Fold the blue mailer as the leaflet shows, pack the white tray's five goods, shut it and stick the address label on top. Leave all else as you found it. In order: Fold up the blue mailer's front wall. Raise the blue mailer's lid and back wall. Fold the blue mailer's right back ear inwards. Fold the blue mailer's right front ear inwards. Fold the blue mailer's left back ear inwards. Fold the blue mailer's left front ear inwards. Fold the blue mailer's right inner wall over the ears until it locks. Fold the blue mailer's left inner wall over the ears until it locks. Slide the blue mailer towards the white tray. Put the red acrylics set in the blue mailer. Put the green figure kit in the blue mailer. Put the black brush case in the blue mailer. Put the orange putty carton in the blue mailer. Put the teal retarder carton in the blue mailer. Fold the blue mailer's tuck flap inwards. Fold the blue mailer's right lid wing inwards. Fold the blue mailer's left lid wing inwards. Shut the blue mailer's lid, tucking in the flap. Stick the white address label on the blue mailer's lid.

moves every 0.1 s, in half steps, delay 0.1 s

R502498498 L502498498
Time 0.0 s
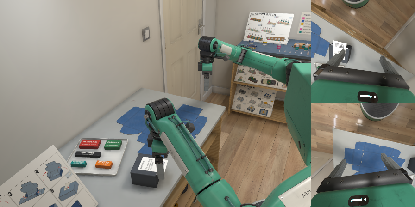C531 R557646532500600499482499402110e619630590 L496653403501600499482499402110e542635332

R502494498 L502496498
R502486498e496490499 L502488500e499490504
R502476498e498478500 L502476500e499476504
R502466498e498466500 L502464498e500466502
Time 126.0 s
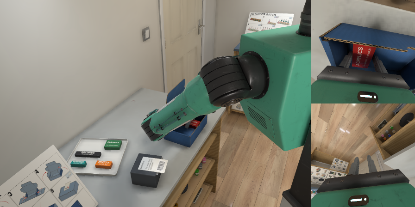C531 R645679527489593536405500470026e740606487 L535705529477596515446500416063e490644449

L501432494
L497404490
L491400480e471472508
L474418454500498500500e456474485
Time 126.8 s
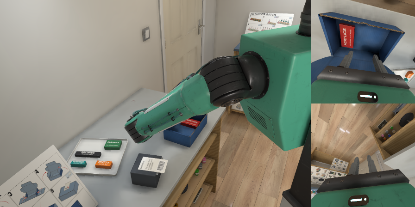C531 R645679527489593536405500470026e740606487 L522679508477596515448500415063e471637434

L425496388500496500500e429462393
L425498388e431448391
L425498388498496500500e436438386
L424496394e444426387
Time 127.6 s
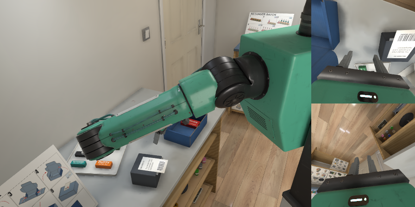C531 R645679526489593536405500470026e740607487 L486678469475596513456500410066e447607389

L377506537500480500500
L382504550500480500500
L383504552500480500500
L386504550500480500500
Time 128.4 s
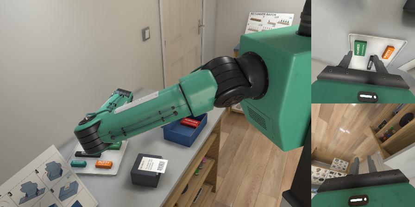C531 R645679527489593536405500470026e740607487 L435683490473596504484500401066e447609398

L465564515e514534530
L493560503
L502530498
hold
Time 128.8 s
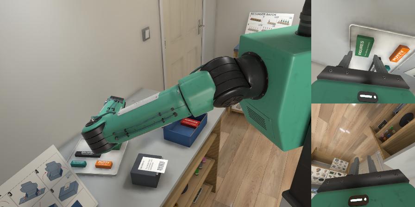C531 R645679527489593536405500470026e740607487 L430694493473596503487499401066e449614402

hold
hold
L502526498
L504550501
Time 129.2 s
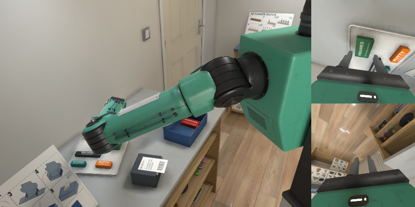C531 R645679527489593536405500470026e740607487 L431696493472596503487500401066e450615402

L504552501
L502538500502502500500
L502520498
L501506496500500500483
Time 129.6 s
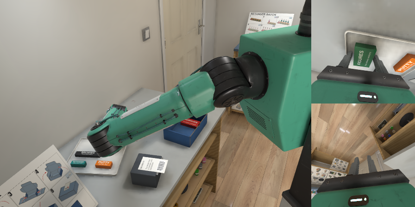C531 R645679527489593536405500470026e740607487 L431705493473596504486500401066e452619404

L500504498
hold
hold
L500500498
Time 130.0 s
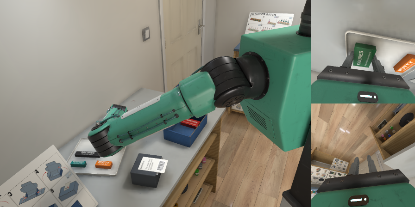C531 R645679527489593536405500470026e740607487 L431705493473596504486500401054e452620404

L500480498500500500493
L500456498500500500504
L500440498
L502442498
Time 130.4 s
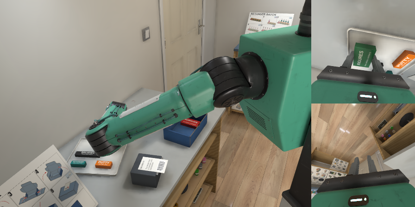C531 R645679527489593536405500470026e740607487 L431698493473596504486500401053e450617402

L502462498
hold
hold
hold
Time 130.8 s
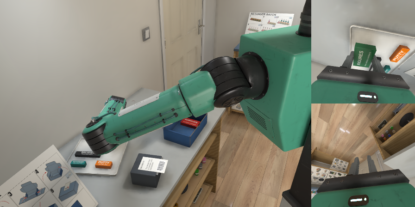C531 R645679527489593536405500470026e740607487 L431693493473596503486500401053e449615401

hold
hold
L539460481502504500500
L578426465502508500500
L602426452500512500500e482450457
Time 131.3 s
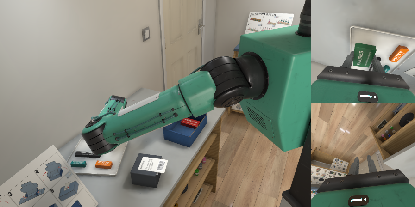C531 R645679527489593536405500470026e740607487 L436688491472596505484501401053e447610396

L612450450498518500500
L619472448498524500500
L623490445498526500500
L625498445500528498500
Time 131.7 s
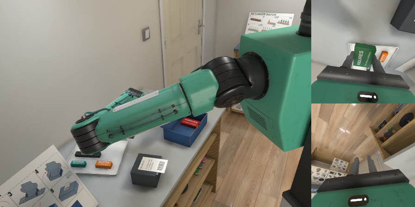C531 R645679527489593536405500470026e740607487 L460678480473596509470500405053e446604389

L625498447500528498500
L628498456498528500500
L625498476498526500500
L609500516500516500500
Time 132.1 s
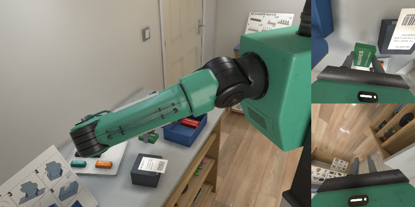C531 R645679527489593536405500470026e740607487 L487678470476596514451500413053e447609390

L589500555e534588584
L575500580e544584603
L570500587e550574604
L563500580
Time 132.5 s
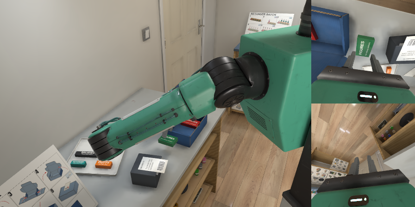C531 R645679527489593536405500470026e740607487 L506678483476596515447500415048e457627409

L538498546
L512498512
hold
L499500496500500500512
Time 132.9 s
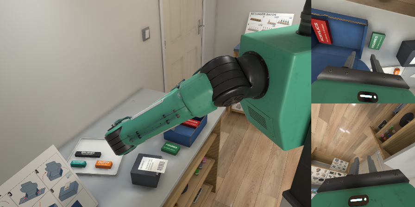C531 R645679527489593536405500470026e740606487 L512678491476596515447500415048e461631417

L493510479
L487522454500500500512
L483530437
L481530435500498498500
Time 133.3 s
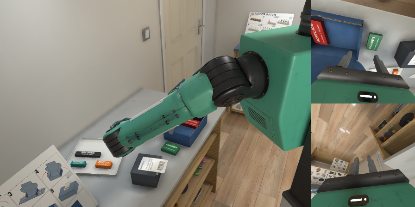C531 R645679527489593536405500470026e740606487 L511682485476596515447500415070e458630409

L488520456
hold
L500500498
hold
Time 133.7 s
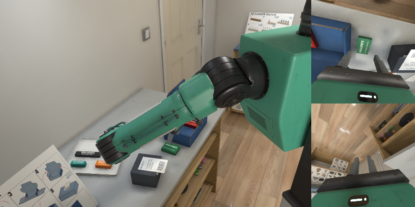C531 R645679527489593536405500470026e740607487 L509685478477596514448500415070e457628403

hold
hold
hold
L499500496
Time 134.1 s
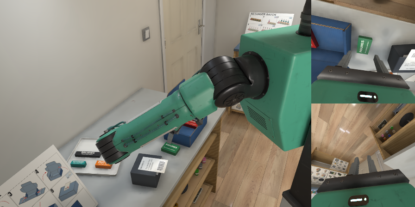C531 R645679527489593536405500470026e740606487 L508685478477596514448500415070e457628403

hold
hold
L485514506
L472532512500500502500
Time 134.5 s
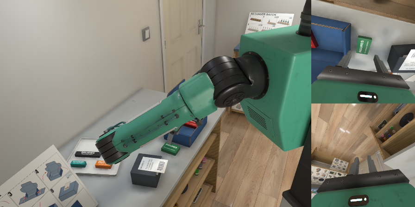C531 R645679527489593536405500470026e740606487 L508686478477596514448500415070e456628403

L478546509
L494552501
L498552498
L500546498e508510501
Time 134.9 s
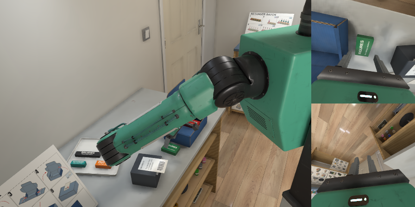C531 R645679527489593536405500470026e740606487 L504696479476596514448499415070e458630402

L500542498
L500534500
L500520498
hold
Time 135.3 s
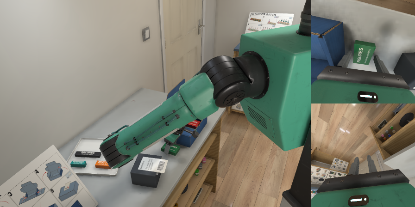C531 R645679527489593536405500470026e740606487 L504705480476596514448499415070e460632402

hold
L500498498502500500477
hold
hold
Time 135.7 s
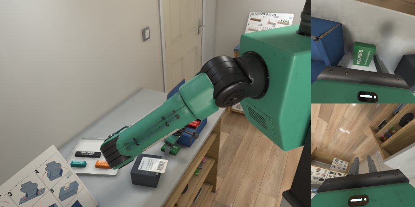C531 R645679527489593536405500470026e740606487 L504705479476596515448500415054e460632402

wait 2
L500500498500500500491
L500494498
L500472498
L500446500
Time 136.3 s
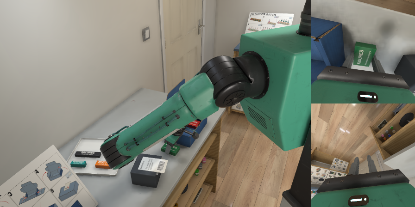C531 R645679527489593536405500470026e740606487 L504704479476596515448500415053e459631402

L500434498
L500432498
L502434498
L500438500e486478512
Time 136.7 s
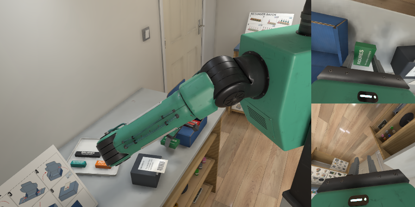C531 R645679527489593536405500470026e740606487 L505690479476596515448500415053e456627402

L500462498
L500486498
hold
hold
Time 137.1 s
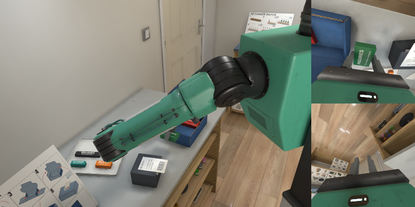C531 R645679527489593536405500470026e740606487 L504684480476596515448500415053e455625403

hold
hold
L500500498
L500500500
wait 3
L510476475500502500500
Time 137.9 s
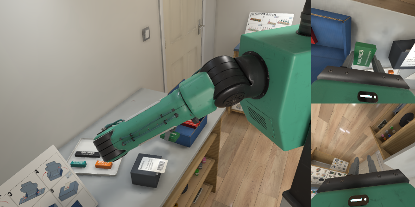C531 R645679527489593536405500470026e740606487 L504684480476596515448500415053e455625403

L519458464
L533468507
L547490563
L555500595
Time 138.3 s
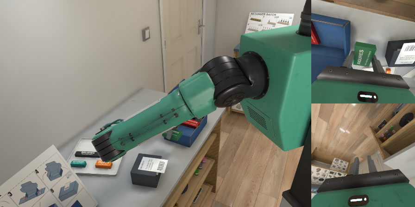C531 R645679526489593536405500470026e740606487 L510678479476596515447500415053e458629410

L556502599
L557500595e554532599
L554504587e553522593
L543522579
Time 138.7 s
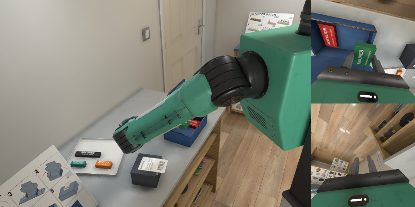C531 R645679527489593536405500470026e740606487 L522679501476596514447499415053e471637431

L529546565500502498500
L512568542
L497580518
L492574503
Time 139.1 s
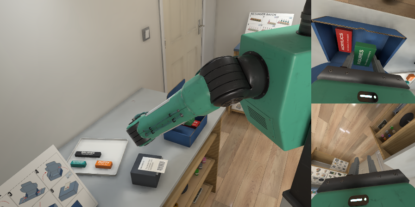C531 R645679527489593536405500470026e740606487 L527690514476596514447499415053e478642437

L490562499502500500500
L492548499e505508495
L496536497e502504498
L498516498
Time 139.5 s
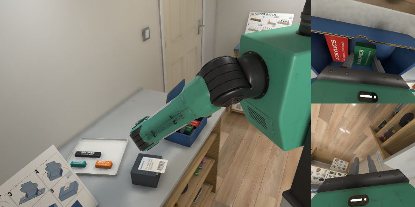C531 R645679527489593536405500470026e740607487 L526704514476596515447500415053e480644435

hold
hold
L498500498500500500514
L498500498500500500510
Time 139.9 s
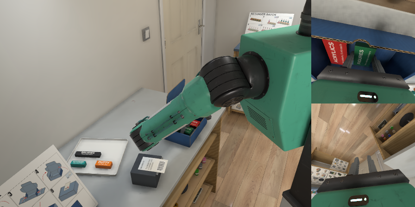C531 R645679527489593536405500470026e740607487 L526704514476596515447500415053e480644435

hold
hold
L500492498
L503454496
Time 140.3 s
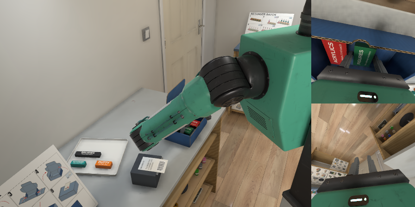C531 R645679527489593536405500470026e740607487 L526704514476596515447500415063e480644435

L501414494
L494398483
L483404465500498500493e465468493
L459432433
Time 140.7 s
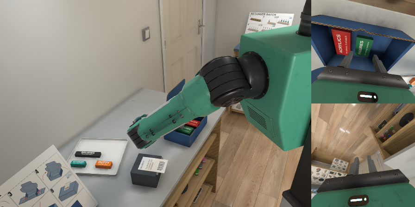C531 R645679527489593536405500470026e740606487 L525685511476596515447500415059e474639435

L435460406498496500492
L423484390498496500500
L422492386500496500494
L422494386500494500500e432432381
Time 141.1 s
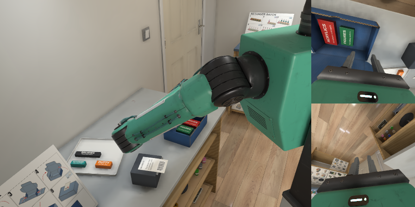C531 R645679527489593536405500470026e740606487 L512679492476596515449500414045e460631413

L421494392500494500496e438414386
L409496406500494500500e447400391
L394498426500492500500e456390401
L380500464498488500500e469404435
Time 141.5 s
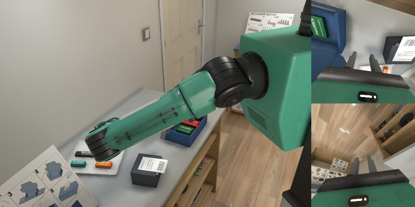C531 R645679527489593536405500470026e740606487 L493678471476596514453501412041e448609389

L373502500498484500500
L368504519500482500500
L369504525500482500500
L369502523500484500500
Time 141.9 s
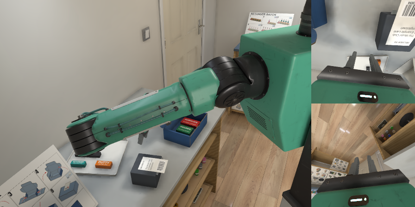C531 R645679527489593536405500470026e740607487 L465679471474596510463500407041e445598384

L373502524500484500500
L371502526502482502500
L371504526502482502500
L373508524500484500500
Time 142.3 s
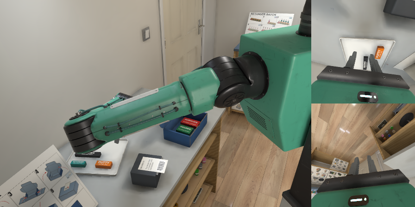C531 R645679527489593536405500470026e740606487 L437681477473596507476500403041e445599386

L376512520500484500500
L394526509500488502500
L413540498
L429550488502498502500
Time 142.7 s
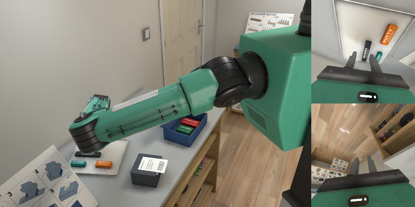C531 R645679527489593536405500470026e740606487 L412685481473596504486500401041e446605393

L444554484
L468536487
hold
hold
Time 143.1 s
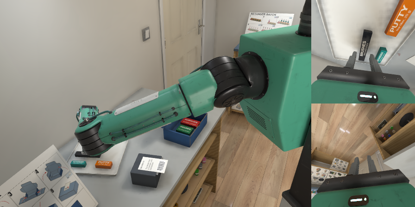C531 R645679527489593536405500470026e740606487 L401694479473596504486500401041e447609395

hold
hold
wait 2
L504498501
hold
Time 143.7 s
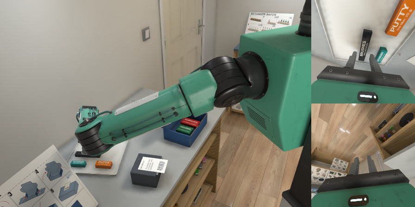C531 R645679527489593536405500470026e740606487 L401694479472596504486500401041e447609395

hold
hold
L500518498e502508512
L498540498e505518519
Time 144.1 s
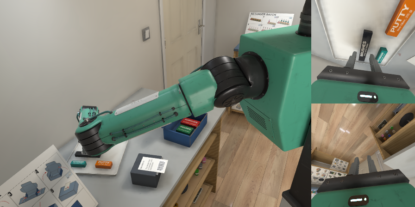C531 R645679527489593536405500470026e740606487 L401696479472596504486500401041e447609395

L498546498
L500536498
L502518498
hold
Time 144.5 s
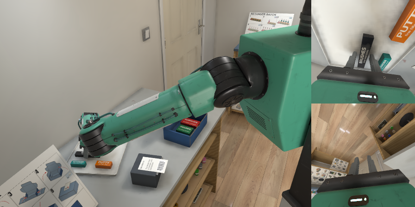C531 R645679527489593536405500470026e740607487 L401704479473596504486500401041e449613398

hold
L500498498500500500479
L500498498
hold
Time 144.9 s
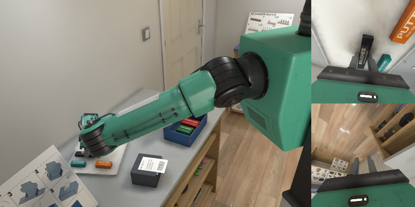C531 R645679527489593536405500470026e740607487 L401704479473596504486500401025e449613398

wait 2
L502496498500500500493
L502492498500500500504
L502474498
L502452498
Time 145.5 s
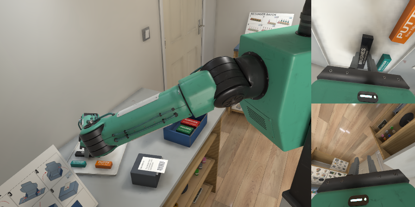C531 R645679527489593536405500470026e740607487 L401703479473596504486500401025e448612397

L502440500
L502442500
L500464498
L500486498
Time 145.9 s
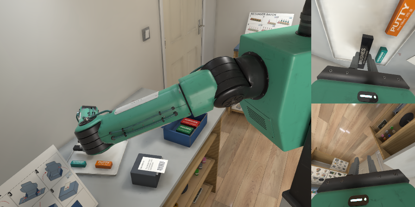C531 R645679527489593536405500470026e740607487 L401692479473596504486500401025e446607394

hold
hold
L546462492500504500500
L593430485500508500500
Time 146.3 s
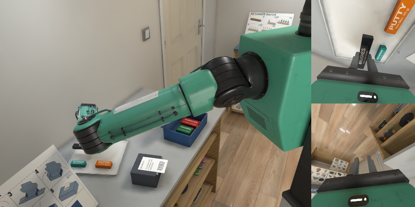C531 R645679527489593536405500470026e740607487 L402691479473596504486500401025e446605392

L620432481500512500500
L632456481500516500500
L638478482498518500500
L640492482498520498500
